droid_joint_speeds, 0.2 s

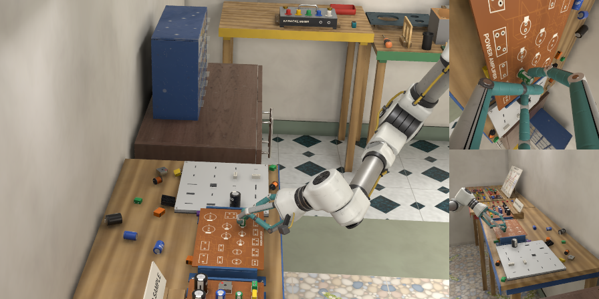R joints 17 29 -59 93 -21 -89 107, 564 -287 42, 55 -56 -61, 39 -48 79, 24, tips 0 28 181, 12 6 199, -11 7 199. Torso joints 523. Base. Camera 886 1218 1033, -15 -88 -45, -99 16 2

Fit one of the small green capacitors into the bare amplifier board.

[0.00, 0.00, 0.00, 0.00, 0.00, 0.00, 0.00, 0.92, 0.000, 0.000, 0.000, 0.000, -0.002, 0.002, 0.000, 0.000, 0.000, 0.000, 0.000, 0.000, 0.00]
